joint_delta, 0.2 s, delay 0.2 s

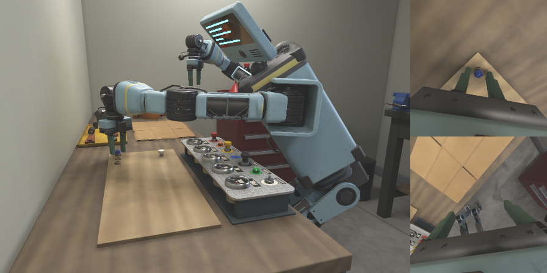R joints 157 58 -88 102 -65 115 -117, 448 -324 1077, 0 0 -100, -22 -98 0, 110. L joints 126 17 -89 50 91 -92 -3, 683 178 851, 0 -1 -100, -59 -81 0, 35. Torso joints 298. Base. Camera 264 1171 1152, 8 -97 -24, -100 -9 0

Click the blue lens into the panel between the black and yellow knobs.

L500500500499500500500465 B500500500
